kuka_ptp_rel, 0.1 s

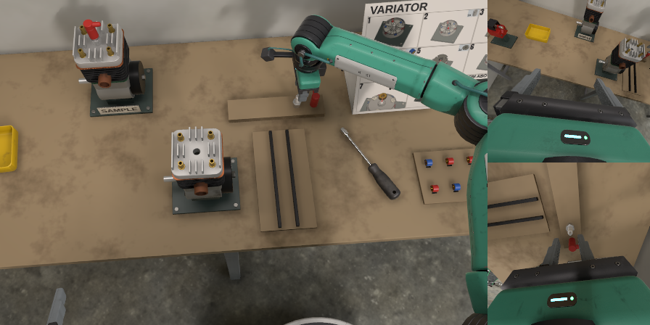R joints 96 41 -104 68 -82 82 -37, 724 -357 100, -1 1 -100, 89 -46 -1, 36. L joints 50 58 -6 124 -105 95 20, 546 351 363, 72 -29 -64, -38 -93 -1, 110. Torso joints 557. Base. Camera 305 87 1113, 31 -20 -93, -55 -83 -1

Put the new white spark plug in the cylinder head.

R: PTP_REL {A1 -0.17, A2 0.05, A3 -0.02, A4 0.03, A5 -0.07, A6 -0.18, A7 -0.01}
